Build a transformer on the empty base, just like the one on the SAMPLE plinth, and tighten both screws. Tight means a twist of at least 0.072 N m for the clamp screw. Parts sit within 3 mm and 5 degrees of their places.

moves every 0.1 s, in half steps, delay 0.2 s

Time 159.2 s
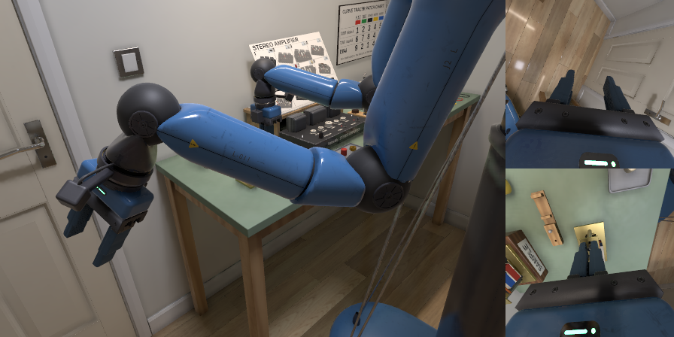C528 R503609497500600500563500423008e576563468 L431577347443582496427451548055e538561355

R500502500
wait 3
R500500500
R500502500
R500504500
R500506500
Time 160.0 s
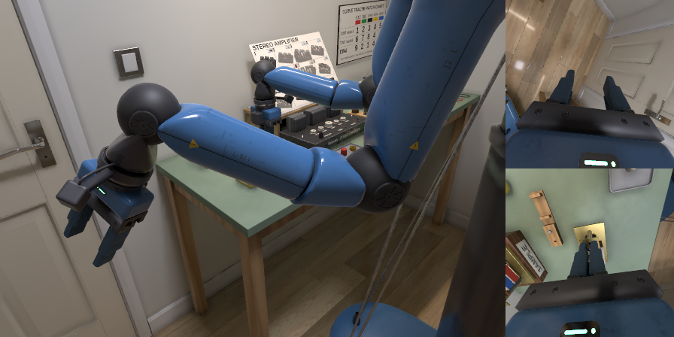C528 R503610497500600500563500423008e577563467 L431577347443582496427451548055e538561355

hold
R500502500
R500502500
R503504501
hold
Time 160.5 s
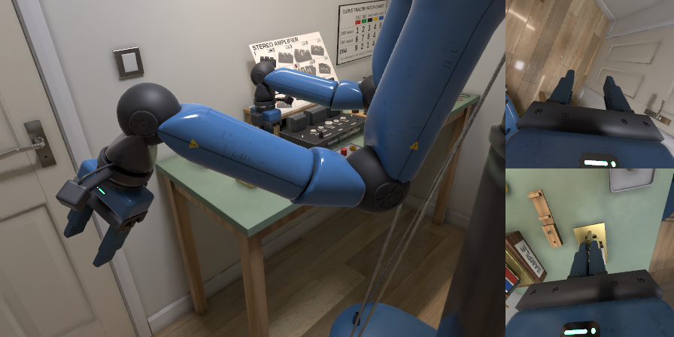C528 R503611497500600500563500423008e577563467 L431577347443582496427451548055e538561355

R500502500
hold
R499500498
hold
R500502500
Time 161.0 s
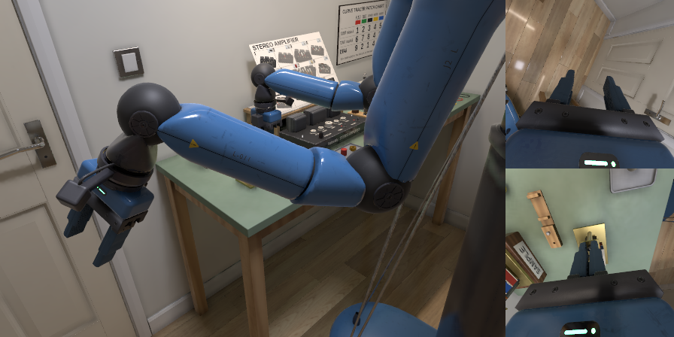C528 R503612497500600500563500422008e577563467 L431577347443582496427451548055e538561355

R501504502
hold
R500500500
hold
R499502498
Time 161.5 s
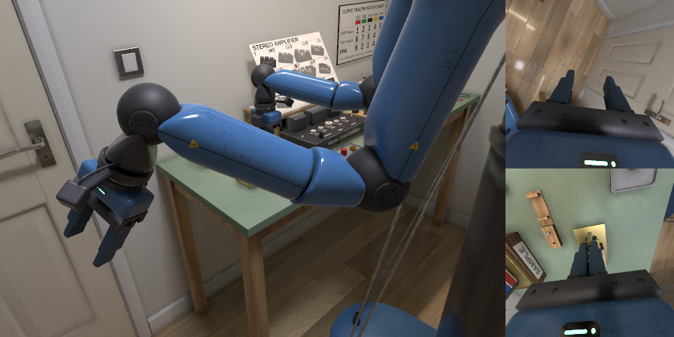C528 R503612497500600500563500422008e577563467 L431577347443582496427451548055e538561355

hold
R500504500
R501506502
hold
R500502500
R500504500
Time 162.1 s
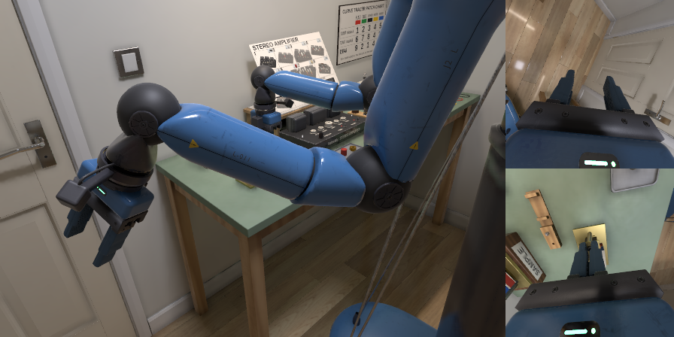C528 R503613497500600500563500423008e577563467 L431577347443582496427451548055e538561355

hold
hold
R500500500
hold
hold
hold
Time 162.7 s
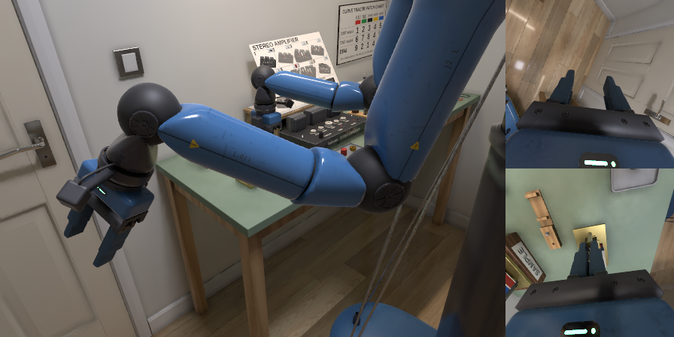C528 R503613497500600500563500423008e577563467 L431577347443582496427451548055e538561355

R500500500500500500515
hold
hold
hold
hold
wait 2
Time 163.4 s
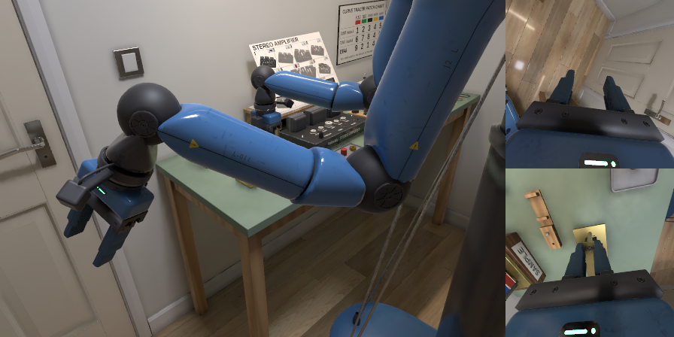C528 R503613497500600500563500423023e577563467 L431577347443582496427451548055e538561355

hold
R500488500
R499478503500500500507
R490480524
R478488548500500500512
R468508567
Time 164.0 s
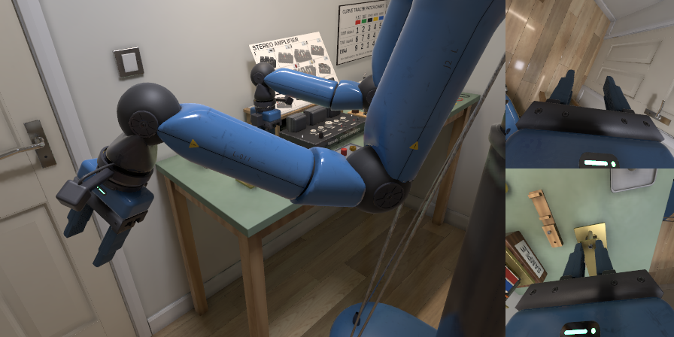C528 R502610499500600500563500423023e575562468 L431577347443582496427451548055e538561355

R462528577
R467536573
R474532557
R484528534
R492526515 L502498499
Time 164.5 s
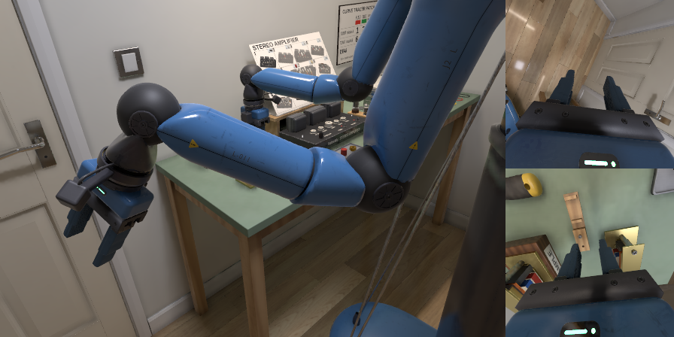C528 R494616516500600499563499423035e565558477 L431577347443582496427451548055e538561355

R498520505
R501514502
R500512500
R500510500
hold
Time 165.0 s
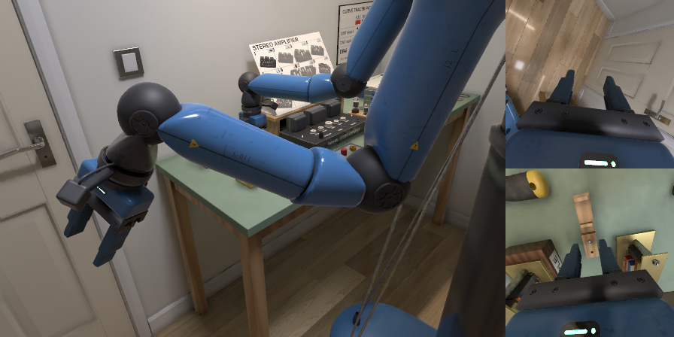C528 R492622520500600500563500423035e561556480 L431577347443582496427451548055e538561355

hold
hold
R502508499
R499516498
R500520500
